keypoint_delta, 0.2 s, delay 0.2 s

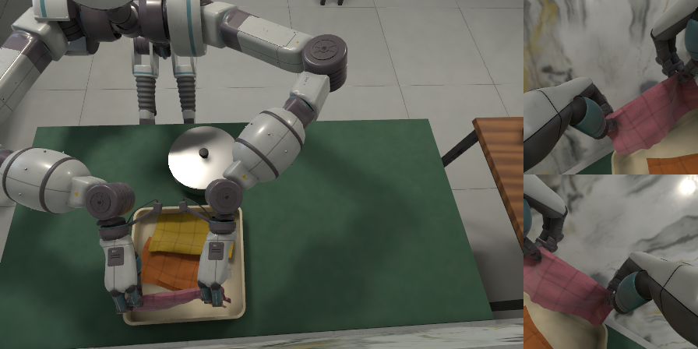R -261 865 65, 7 89 -46, 11 -46 -88, 0, tips 22 51 152, 28 69 154, 6 64 152. L -76 868 78, 0 89 -47, 1 47 89, 0, tips 23 -53 151, 28 -71 155, 6 -65 153. Base. Camera 1850, 5 90 42, 100 -5 0

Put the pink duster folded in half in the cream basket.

R501518492500500500500500500t503525489i501481492m500496498 L500518493501499500501499500t502478490i502520492m500505498 B500500500
